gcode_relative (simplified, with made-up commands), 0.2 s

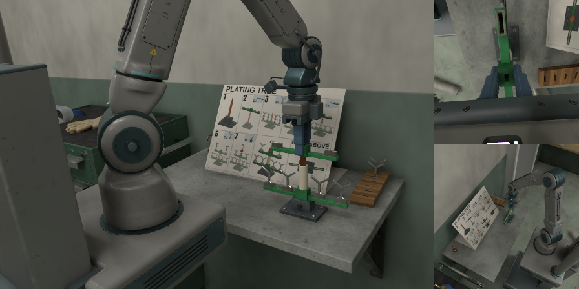R 421 -174 171, -1 0 -100, 100 0 -1, 21. Base. Camera -352 -546 477, 73 60 -32, 61 -79 -8

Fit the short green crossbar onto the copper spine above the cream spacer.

G91 G1 X-0.1 Y0.0 Z-11.6 A0.0 B0.0 C0.0 S0.4
